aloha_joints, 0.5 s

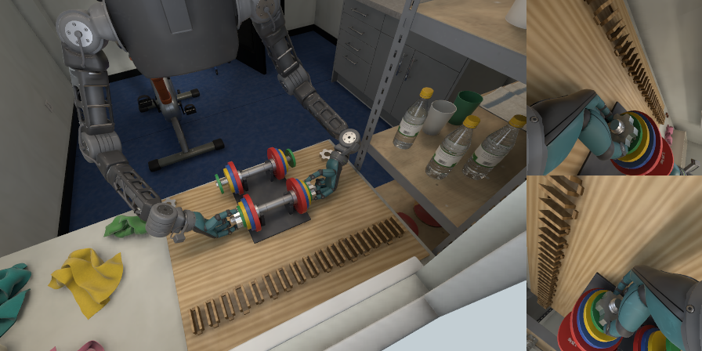R joints 14 22 -34 83 78 -64 96, 463 -9 85, -7 100 0, 9 1 -100, 32, tips 11 15 124, 16 77 125, 7 45 63, -10 43 56. L joints -10 22 10 87 86 -70 45, 437 262 82, 6 -100 -1, -62 -4 79, 29, tips 18 -17 124, 13 -77 125, 6 -45 63, -10 -43 56. Torso joints 488. Base. Camera 888 -11 788, -62 16 -77, 32 94 -7
[-0.175, 0.380, 0.183, 1.510, 1.504, -1.227, 0.791, 0.30, 0.018, -0.017, 0.124, 0.013, -0.077, 0.125, 0.006, -0.045, 0.063, -0.010, -0.043, 0.056, 0.253, 0.390, -0.591, 1.456, 1.369, -1.118, 1.676, 0.33, 0.011, 0.015, 0.124, 0.016, 0.077, 0.125, 0.007, 0.045, 0.063, -0.010, 0.043, 0.056, 0.488, 0.000, 0.000, 0.000]

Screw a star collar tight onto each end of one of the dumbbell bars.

[-0.172, 0.376, 0.184, 1.504, 1.510, -1.222, 0.776, 0.11, 0.013, -0.044, 0.118, 0.018, -0.047, 0.117, 0.006, -0.045, 0.063, -0.010, -0.043, 0.056, 0.258, 0.387, -0.591, 1.451, 1.370, -1.120, 1.675, 0.17, 0.029, 0.045, 0.116, 0.018, 0.048, 0.117, 0.007, 0.045, 0.064, -0.010, 0.042, 0.056, 0.488, 0.000, 0.000, 0.000]
